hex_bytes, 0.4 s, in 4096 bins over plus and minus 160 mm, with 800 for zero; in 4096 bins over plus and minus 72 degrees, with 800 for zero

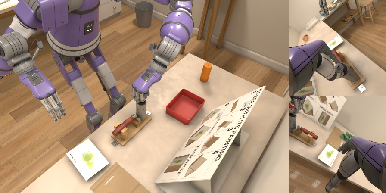R -305 594 506, 0 100 0, 72 0 -69, 96, tips 15 -12 123, 21 106 124, 4 106 125, -13 107 122. L 1 658 599, 0 100 0, 77 0 63, 8, tips 15 -31 124, 16 -64 125, 7 -43 68, -10 -40 60. Base. Camera 803, 1 74 68, 100 -2 0

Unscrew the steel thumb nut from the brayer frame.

800800800800800800000800800800800800800800800800800800800800800800801800739FFF8008008008008008008028007D78007F37EE800800800
